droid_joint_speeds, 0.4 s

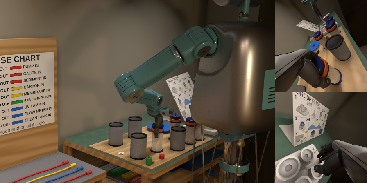R joints 25 22 -18 89 -6 -88 62, 512 -346 170, 0 0 -100, 65 -76 0, 22, tips 15 28 124, 23 66 125, 7 65 125. L joints 38 48 -79 109 29 -40 29, 364 140 100, 0 0 -100, -71 70 0, 50, tips 15 -13 125, 24 -78 125, 6 -78 126. Torso joints 488. Base. Camera -934 1183 658, 80 -56 -21, -57 -82 3

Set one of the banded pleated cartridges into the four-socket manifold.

[0.00, 0.00, 0.00, 0.00, 0.00, 0.00, 0.00, 0.77, 0.000, 0.000, 0.000, 0.000, 0.000, 0.000, 0.000, 0.000, 0.000, 0.00, 0.00, 0.00, 0.00, 0.00, 0.00, 0.00, 0.68, 0.002, -0.046, -0.008, -0.002, 0.026, -0.005, 0.000, 0.025, -0.006, 0.000, 0.000, 0.000, 0.000]
